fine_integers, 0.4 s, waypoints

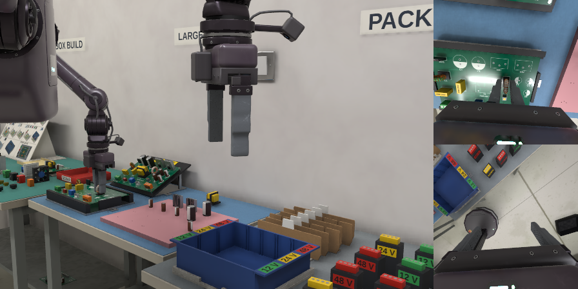R 389 -423 322, 0 0 -100, 0 -100 0, 110. L 213 472 40, 0 0 -100, 54 -84 0, 18. Base. Camera 230 -999 409, 24 96 -16, 97 -24 0
38859,-42342,32218,-31413,-1,24,11000,21329,47195,3977,-30115,-8900,-47,1804,0,0,0

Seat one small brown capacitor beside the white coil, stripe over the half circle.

38867,-42351,32219,-31412,-1,10,11000,21525,47065,7323,-30119,-8898,-50,1804,-4,-4,-3
